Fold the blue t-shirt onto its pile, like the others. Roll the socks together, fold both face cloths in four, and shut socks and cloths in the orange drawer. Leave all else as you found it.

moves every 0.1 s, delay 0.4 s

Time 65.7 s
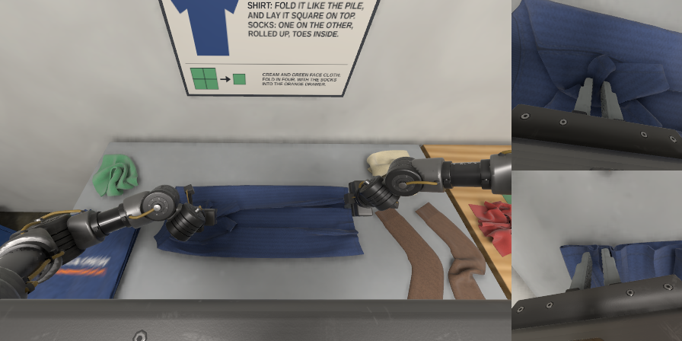C554 R583677344500594535501535406017e630571305 L455676332500587550600500500015e389615286 E500554

R500491495496500500500 L506488498496501499500e514472542
R500491495496500500500 L507488498496501499500e514449558
R500488494495500500500 L496487498494499501500e513434560
R501482491493500500500 L490482498491498502500e513437548
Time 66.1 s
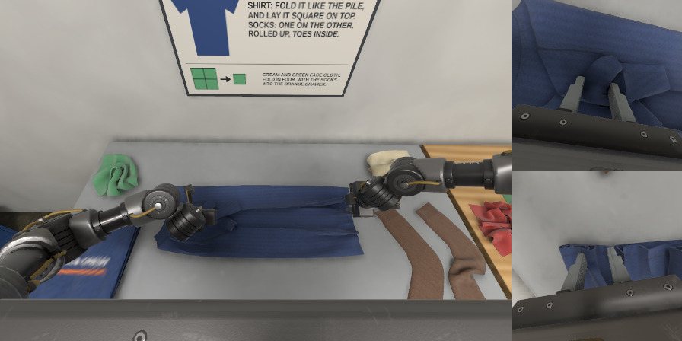C554 R583676343500594533501533406034e631569305 L456675331500587549600500500040e391615288 E500554

R501475489491500500500 L495475498488499502500e513446536
R502471488491500500500 L501471498487499501500e512450528
R504470489491500500500 L504471499487500501500e511450523
R506469490490501500500 L506470501487500501500e512450519
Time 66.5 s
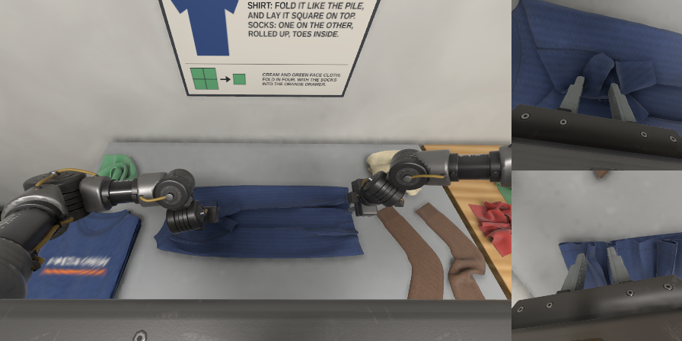C554 R583671340500596527501527404034e631565305 L457670330501590544600499500040e396596309 E500554

R506472492491501500500 L507473502488500500500e508455514
R503483495495500500500 L504484502493500500500e505471508
L501495501497500500500e503491502
L500499500
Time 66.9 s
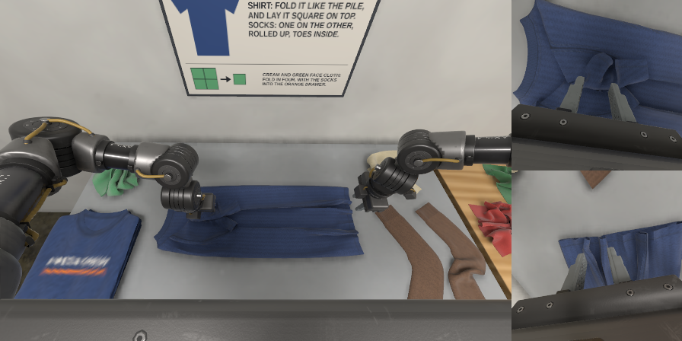C554 R584659336500599515501515401034e633556306 L457659329500596528600500501040e401574322 E500554

hold
hold
R500500497499496500500 L501501504500498500500
R500500493499491500500 L501502509499495499500e503495501
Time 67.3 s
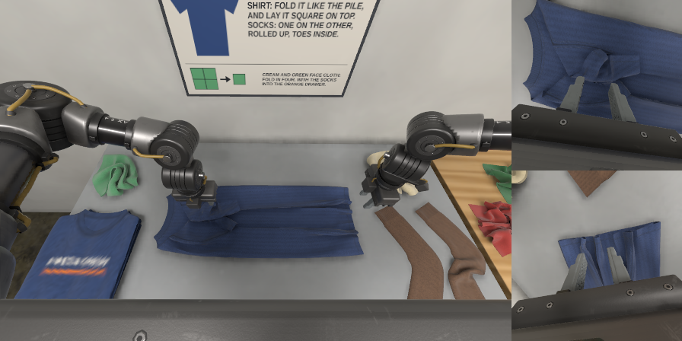C554 R586652334500600507500507400034e633551306 L458652330499599517600501501040e403562325 E500554

R500501490499486499500 L502503514498493499500e505487504
R499502488499482499500 L502503518498492499500e508488504
R499502487499481500500 L502504520498491499500e506493503
R499502487498482500500 L502504520498491499497e506499502
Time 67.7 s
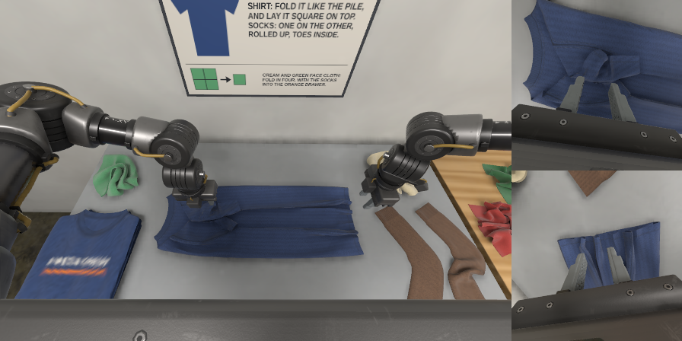C554 R586652333500600506503506400034e633551306 L458652331499599517600500502040e403562325 E500554

R499503487498482499500 L502504519499491499500
R499503487499481499500 L502504519499491499500
R499504487499481499500 L501504519498491499500
R499505487498482499500 L501504519498491499500
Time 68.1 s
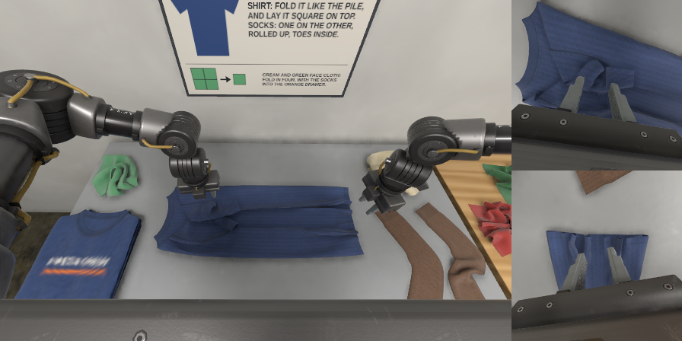C554 R586652328499600505528505404034e634551305 L459654338499599514599499514040e406558327 E500554

R499505487498482500500 L502504519498491500500
R499504487498481500500 L503504520498491500500
R499505488499481500500e499500501 L503503520499491499500
R499506488500481500500 L502503519499491499500
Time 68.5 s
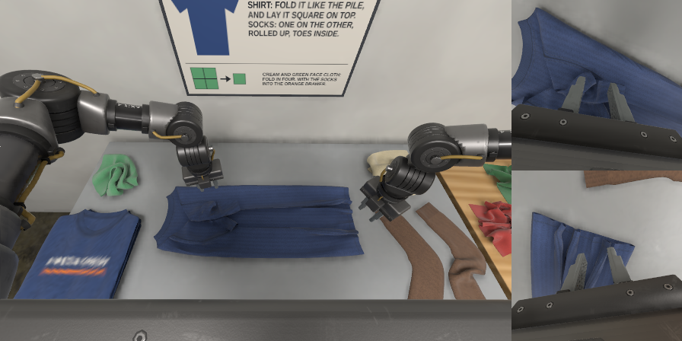C554 R585653322500600502554502416034e635552304 L460655347499599511596498528037e408559328 E500554

R499506487500482500500 L501504519498491499500
R499507487500482500500 L501504519498491499497
R499509488500481500500 L503504519499491499497
R498510488500481500500 L503504519499491499500
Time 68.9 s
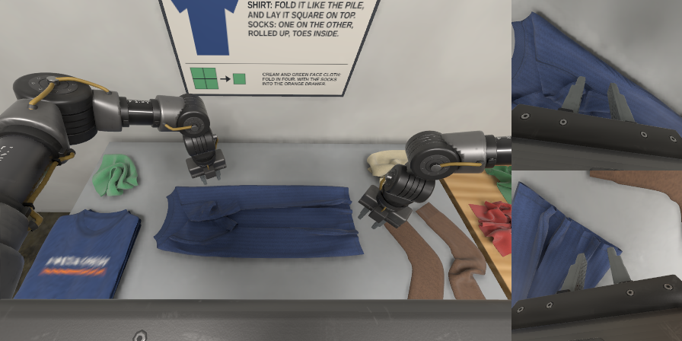C554 R585656317500600500576500434034e634553304 L461657355498600507591499541037e412560329 E500554

R498511488500482500500e501514496 L503504520498491499500
R499512488500482500500e503515494 L502504520498491500500
R499511490500483500500e503513495 L502503517499492500500
R499509492500486500500e499510498 L502503514499493500500
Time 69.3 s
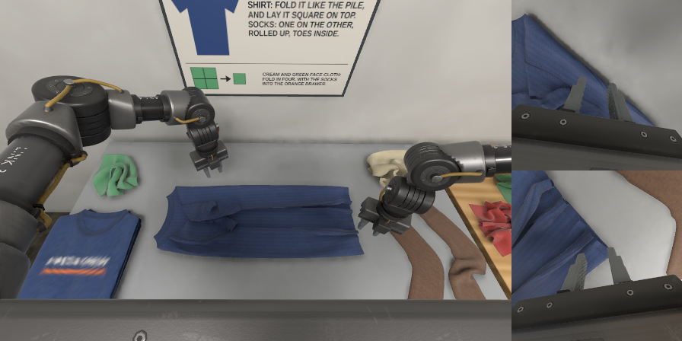C554 R585659311500600500591500459034e635555304 L461659364499600504585499553034e418562330 E500554

R499507493500489500500 L501502512499494499500
R499505495500492500500 L500502509500496499500
R499503496500496500500
hold
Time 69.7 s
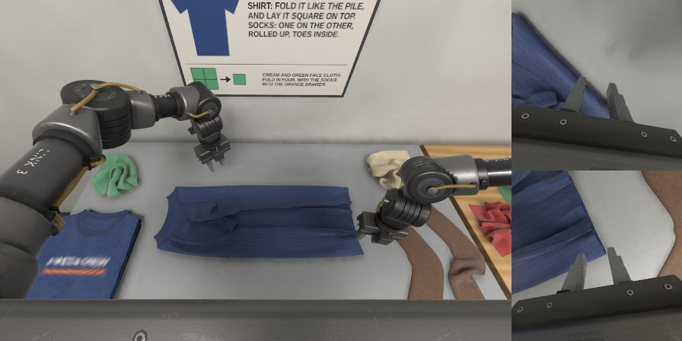C554 R584664307500600500599500485034e636561302 L462661372499600501577500564034e427565330 E500554

L500499500
hold
hold
R499500501
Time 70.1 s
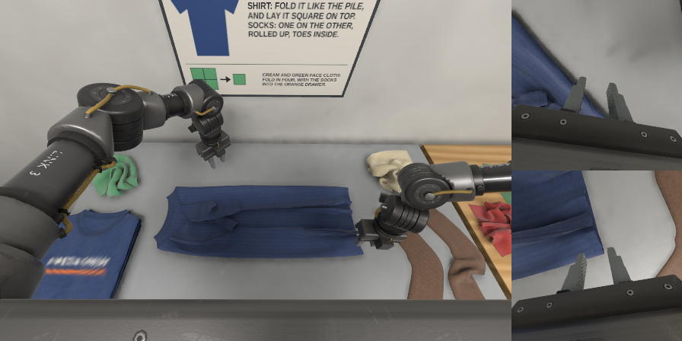C554 R584667304500600500600500497034e635564301 L463662376500600500573500569034e432566330 E500554

R499500502500499500500 B500500499
L501500500 B500500497
R499500501 L503500501 B500500495
R499500501 L504500501500501500500 B500500494
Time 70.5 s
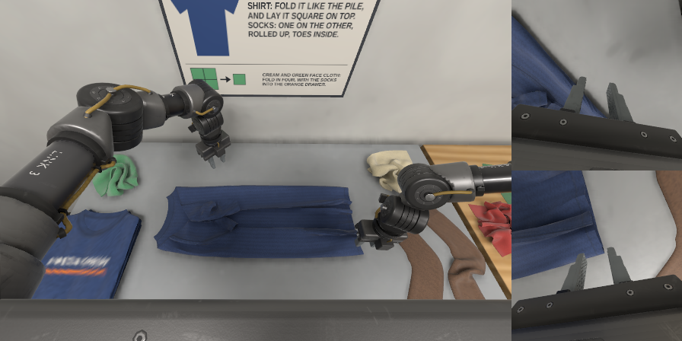C554 R584667304500600500600500498034e635564301 L463662376500600500573500569034e432566330 E500554

R498500501 L504500500 B500500493
R497499503500499500500 L503500500 B500500492
R496499504500498500500 L502500500 B500500491
R495500504500498500500 L502500501 B500500490
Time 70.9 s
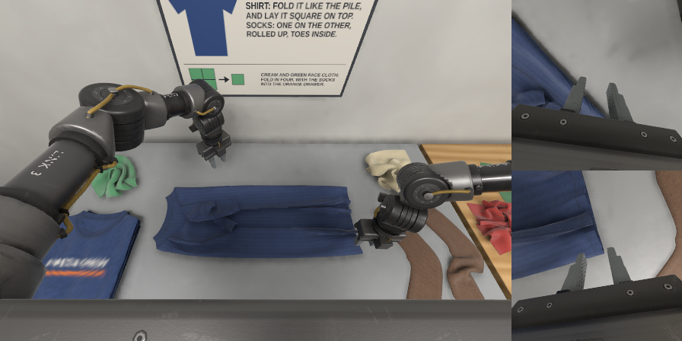C554 R583667305500600500600500498034e635564302 L464662376500600500573500569034e432566330 E500554

R494500504500498500500 L503499501500501500500 B500500489
R494500505500498500500 L503499500 B500500488
R494500506500498500500 L503500500 B500500487
R493500507500498500500 L503500500 B500500486
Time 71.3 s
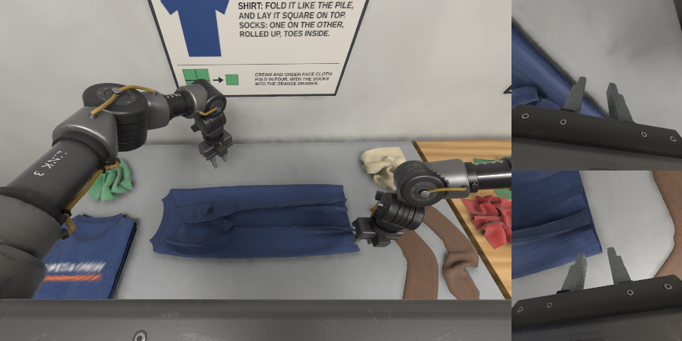C554 R582667306500600500600500500034e634564304 L465662377500600500573500568034e434566330 E500554

R492500507500498500500 L503500501500501500500 B500500485
R491500508500497500500 L502500501 B500500484
R491500508500497500500 L502500500 B500500482
R490499508500497500500 L502500500 B500500482
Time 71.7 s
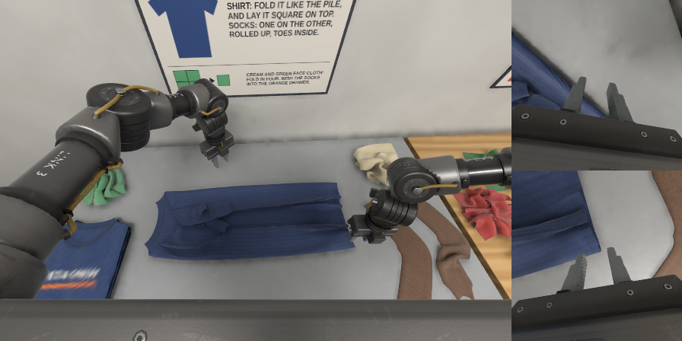C554 R579667309500600500600500503034e631564307 L466662377500600500574500567034e435566330 E500554

R490499508500497500500 L502500500 B500500481
R488500509500496500500 L502500500 B500500481
R488500510500496500500 L502500500500501500500 B500500480
R487500510501496500500 B500500479
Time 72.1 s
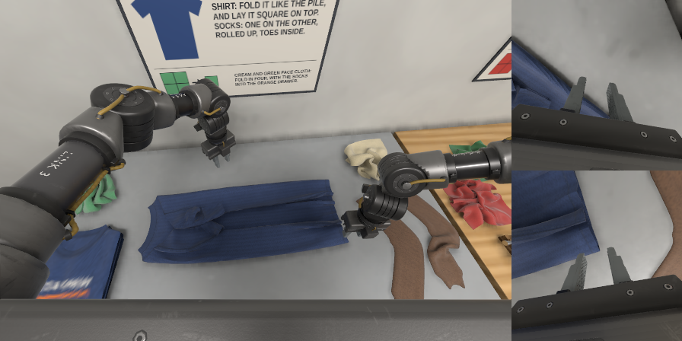C554 R575667312500600500600500507034e627564310 L467662377500600500574500567034e436566330 E500554

R487500509501496500500 L502499501 B500500478
R487500509500496500500e485498511 B500500478
R485499510500496500500 L501500500 B500500478
R484499511500496500500 L501500500 B500500477
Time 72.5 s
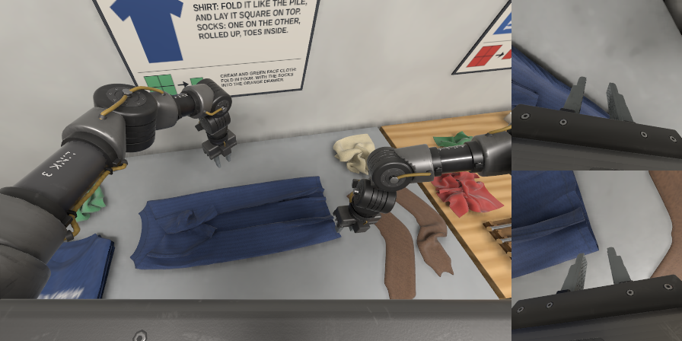C554 R570667316500600500599500513034e622565314 L468662377500600500575500566034e437566330 E500554

R484500510500495500500 L501500500 B500500476
R484500509500495500500 L501500500 B500500476
R484500509500495500500 L501500500 B500500476
R483500509500495500500 L501500500500501500500 B500500476
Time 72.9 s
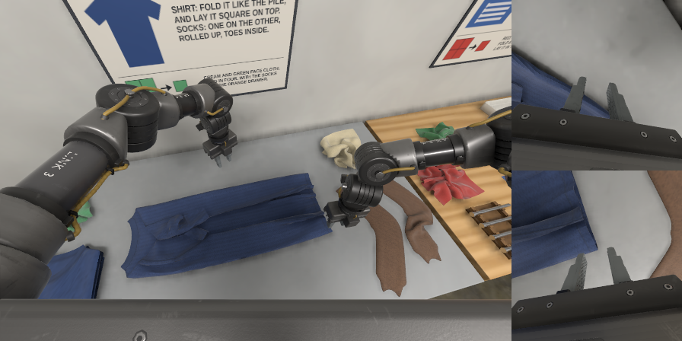C554 R564667320500600500598500519034e616564318 L468662378500600500575500566034e439566330 E500554

R482500510500495500500 B500500475
R482499509500495500500 L501500500 B500500475
R483499509500496500500 B500500475
R482500509500495500500 B500500475
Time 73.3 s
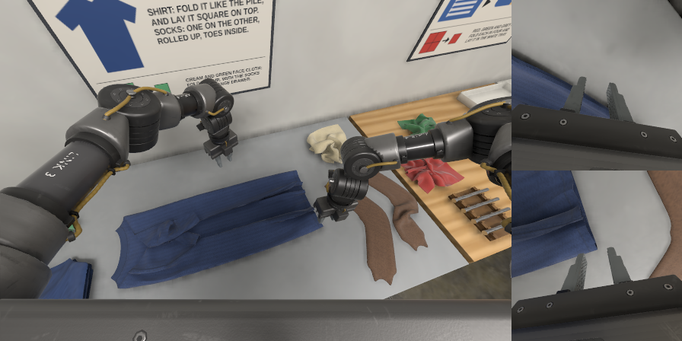C554 R556667324500600500596500527034e608565323 L469662378500600500575500566034e439567330 E500554

R482500508500495500500 B500500476
R481500507500495500500 B500500476
R480500507501495500500 B500500476
R481500507501495500500e480497507 B500500476
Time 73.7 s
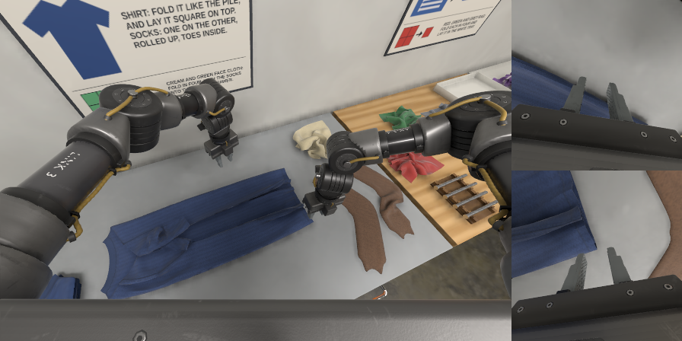C554 R549667328501600500594500534034e600565327 L470662378500600500576500565034e440567330 E500554

R482500507500495500500 B500500476
R482499506500496500500 L499499500 B500500476
R482499506500496500500 B500500477
R481500505500495500500 L499500499 B500500477
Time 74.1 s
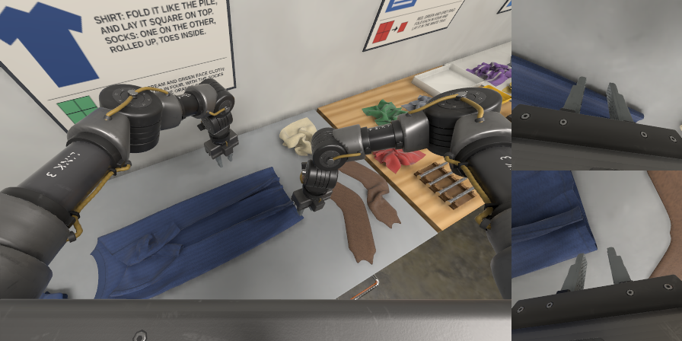C554 R541667331501600500592499540034e593565328 L470662378500600500576500565034e441567330 E500554

R481500505500495500500 L499500499 B500500478
R482500504500495501500 L498500500500499500500 B500500478
R482500504500496501500 L498500500 B500500479
R483500504500496500500 L498500499 B500500480
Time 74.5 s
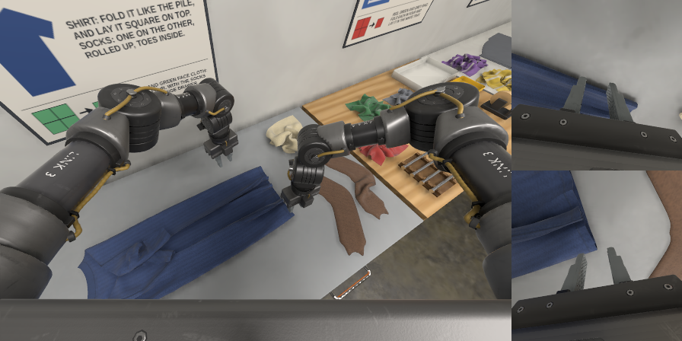C554 R533667334501600500589499546034e584564331 L469662378500600500576500565034e440566330 E500554

R483499503500496500500 L498500499 B500500481
R483499503500496500500 L498499500 B500500481
R484500503500496500500 L498499500 B500500482
R485500502501496500500 L498500499 B500500483
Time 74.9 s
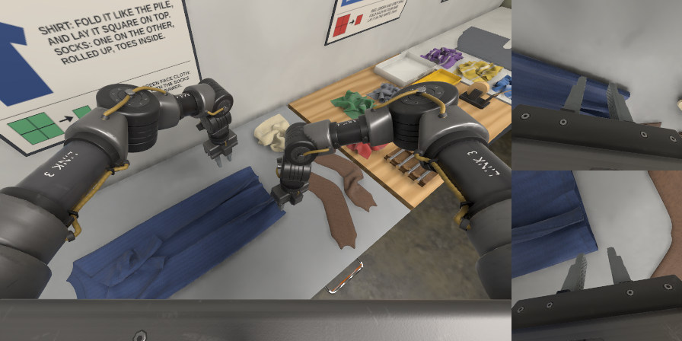C554 R525667336500600500585500552034e577565332 L469662378500600500575500566034e440566330 E500554

R485500502501496500500 L498500499500499500500 B500500484
R486500502500497500500 L498500499 B500500485
R486500501500497500500 L498500500 B500500486
R488500501500497500500 L498500500 B500500487
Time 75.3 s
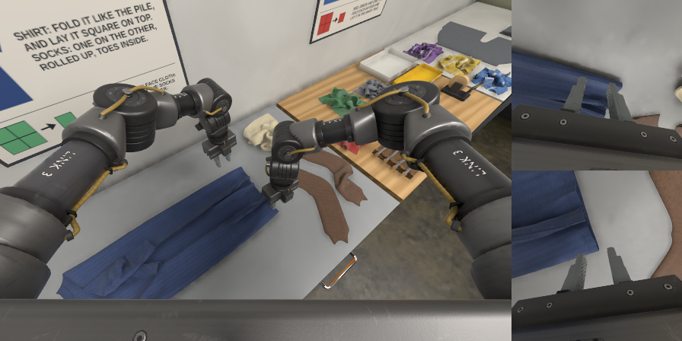C554 R517667337500600500581500558034e569565333 L468662377500600500575500566034e438566330 E500554

R489500501500497500500 L498500499 B500500488
R490500501500497500500 L497499499 B500500489
R490500500 L497499499500499500500 B500500490
R491500500500498500500 L497500499 B500500491
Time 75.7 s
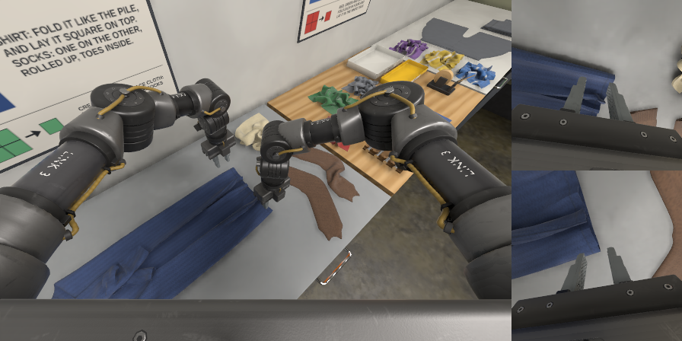C554 R511667338500600500578500563034e562565333 L467662377500600500574500567034e437566330 E500554

R491499500500498500500 L498500499 B500500492
R492499501500498500500 L498500500 B500500493
R494500501 L497500500500499500500 B500500495
R495500500500499500500 L497500499 B500500496
